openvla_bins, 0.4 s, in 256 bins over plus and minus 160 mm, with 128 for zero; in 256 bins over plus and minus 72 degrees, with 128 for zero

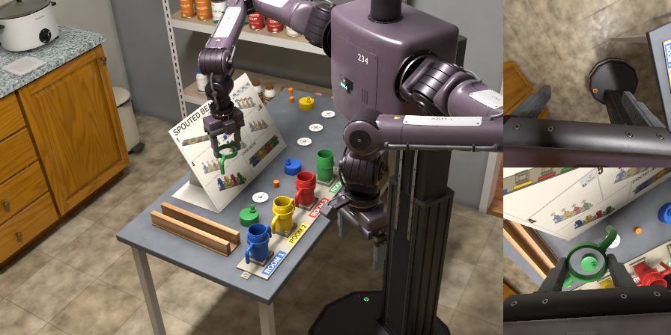R -73 -54 1774, 8 81 58, 86 -34 37, 61. L 230 169 1261, 8 81 58, -46 -48 74, 110. Base. Camera 1183, -8 -81 -58

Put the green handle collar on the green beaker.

157 121 150 127 123 125 127 128 128 128 128 128 128 255 128 128 128
